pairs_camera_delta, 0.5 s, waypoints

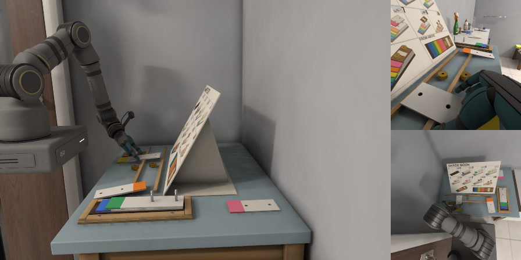R -208 90 1068, 68 71 16, 3 20 -98, 44, tips 13 1 105, 13 77 105, 5 36 63. Base. Camera 1101, -3 -98 -20

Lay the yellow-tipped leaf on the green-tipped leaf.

position x=+0 y=+8 z=+2 rotation rx=+0.7 ry=-0.6 rz=-0.2 grip=-7 thumb thumb_x=+0 thumb_y=+4 thumb_z=+0 index index_x=+0 index_y=-5 index_z=+0 middle middle_x=+0 middle_y=+0 middle_z=+0 | base forward=+0 left=+0 turn_left=+0.0
